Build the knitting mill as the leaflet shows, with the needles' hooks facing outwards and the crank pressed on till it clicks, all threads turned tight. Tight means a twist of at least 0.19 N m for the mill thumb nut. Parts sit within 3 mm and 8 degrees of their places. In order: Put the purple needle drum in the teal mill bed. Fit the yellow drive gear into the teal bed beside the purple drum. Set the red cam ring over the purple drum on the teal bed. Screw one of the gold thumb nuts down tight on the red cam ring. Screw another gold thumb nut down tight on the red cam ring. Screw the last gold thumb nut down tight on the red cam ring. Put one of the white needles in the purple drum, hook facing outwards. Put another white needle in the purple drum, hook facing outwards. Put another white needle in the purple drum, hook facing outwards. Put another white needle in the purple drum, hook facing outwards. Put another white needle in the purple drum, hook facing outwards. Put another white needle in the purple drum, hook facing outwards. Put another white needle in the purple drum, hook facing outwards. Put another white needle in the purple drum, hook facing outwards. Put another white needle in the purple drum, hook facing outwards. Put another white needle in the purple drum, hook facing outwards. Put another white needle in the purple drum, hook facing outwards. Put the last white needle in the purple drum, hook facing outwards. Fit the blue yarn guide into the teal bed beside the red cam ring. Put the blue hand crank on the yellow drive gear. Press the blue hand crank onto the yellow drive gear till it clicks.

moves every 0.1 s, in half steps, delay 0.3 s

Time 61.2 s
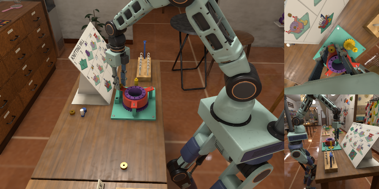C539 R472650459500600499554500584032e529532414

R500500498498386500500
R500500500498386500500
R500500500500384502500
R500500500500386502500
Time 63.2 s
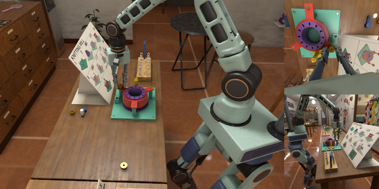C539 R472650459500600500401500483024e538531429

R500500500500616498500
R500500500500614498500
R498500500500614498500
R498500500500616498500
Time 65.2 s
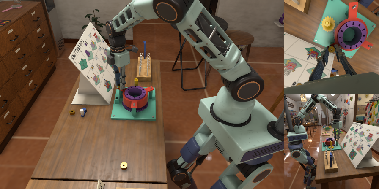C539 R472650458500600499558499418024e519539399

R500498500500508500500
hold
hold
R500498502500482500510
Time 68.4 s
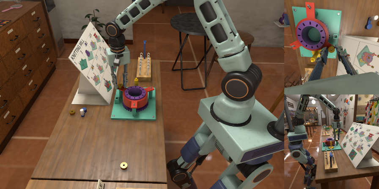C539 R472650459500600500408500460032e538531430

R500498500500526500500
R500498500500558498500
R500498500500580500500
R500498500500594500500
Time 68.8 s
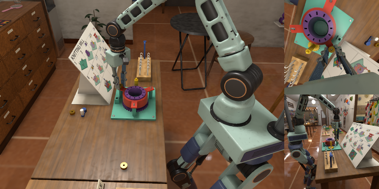C539 R472650459500600500426500433025e540531433

R500498500500606500500
R500498500500610498500
R500498500500612498500
R500498500500614498500
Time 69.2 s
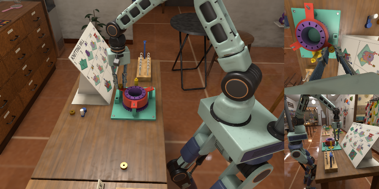C539 R472651459500600499402500481023e538531429

R500498500500612498500
R500498500500612498500
R500498500500614498500
R498498500500614498500
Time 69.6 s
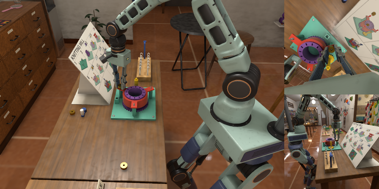C539 R472651459500600499420500560023e535531424

R498498500500612498500
R498498500500614498500
R500498500500610498500
R500498500500614500500
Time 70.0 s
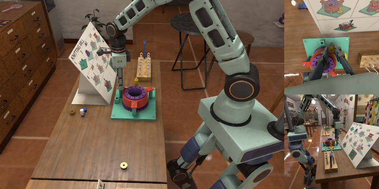C539 R472651458500600500492500600023e532531418

R500498502500614500500
R500498502500612500500
R500496502500610500500
R500496502500600500500e480512469
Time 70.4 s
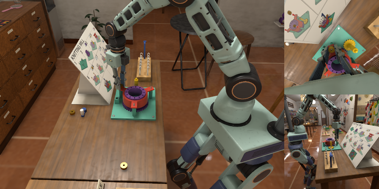C539 R472651458500600500569500572023e528532412

R500496502500590500500
R500496502500570500500
R500496502500546500500
R500496502500524500500
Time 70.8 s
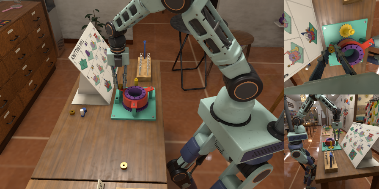C539 R472651458500600499600500501023e524535406

hold
hold
R500496502502514500500
R500496502502528500500
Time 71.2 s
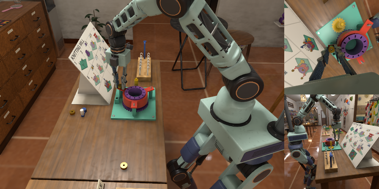C539 R472651458500600499593500464023e522536403

R500496502500532500500
R500496502500530500500
R500496502500520500500
hold
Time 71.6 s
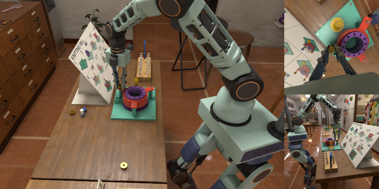C539 R472651458500600499589500455023e522536402

hold
R500496502502502500510
R500496502502502500509
R500496500500502500500
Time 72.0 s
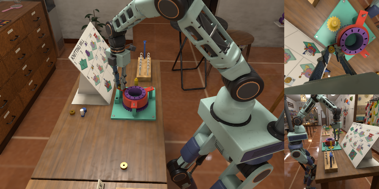C539 R472651458500600499582499443023e521537402

hold
hold
hold
hold
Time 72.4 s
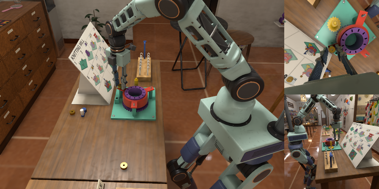C539 R472650459500600500582500442032e521537401

hold
R502502500
hold
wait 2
R500488500
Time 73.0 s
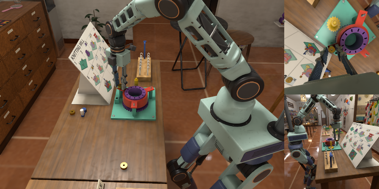C539 R472651458500600499582499442032e521537401

R500470498500498500500
R497452490500492500500
R493444480500482498500
R486458465502468498500
R479486451502454496513
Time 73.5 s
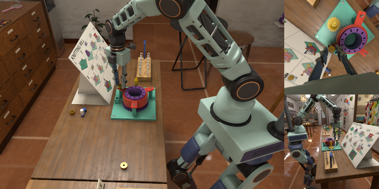C539 R472648458500600499582500443032e522536401

R468508436502434494500
R460518426500416492500
R449524425500402492500
R440526427497392490500
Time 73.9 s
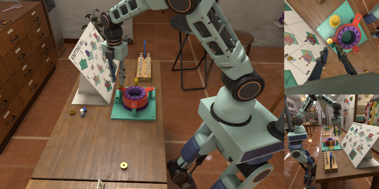C539 R470640451501600501593499463032e527532398

R430526438497390488500
R423526452495388488500
R418528467493388488500
R413528479491388488500
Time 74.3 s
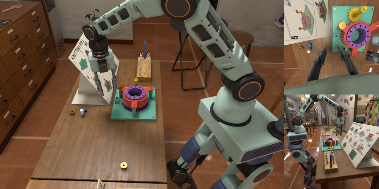C539 R459644435507600503594493533045e523535395

R407528493489390487500
R406526506489396487500
R425520513491420490500
R445514513494444494500
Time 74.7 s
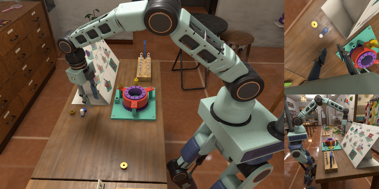C539 R442649427512599507538489592045e511548399

R455508513494456496500
R459512510496460496500
R469516510498470496500
R484512505498484498500e485602519
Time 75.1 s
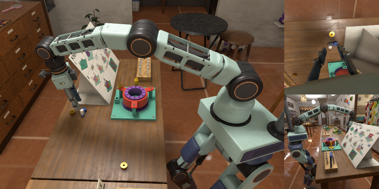C539 R425654429516598510477494597045e499571406

Re497544510
R500498500
R500500498500500500500
hold
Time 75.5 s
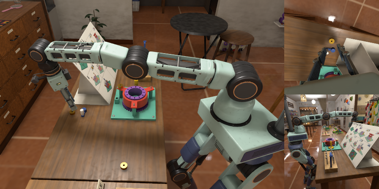C539 R419657431517598510456498590045e494594411

hold
hold
R496498500500508504500e508452494
R496496500498518508500
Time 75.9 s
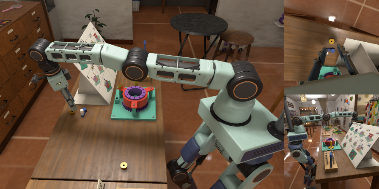C539 R419657431517598510455498589045e494595412

R494490500495532516500
R490496503493544522500
R490512503493544520500
R492530500493538516500e512462497
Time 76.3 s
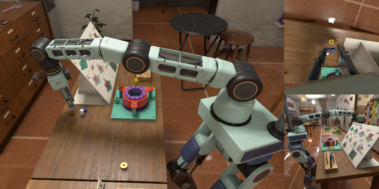C539 R419656431514599508464497593045e495587411

R494536500495524510500
R498526502496510506500
hold
R500504500500500500500
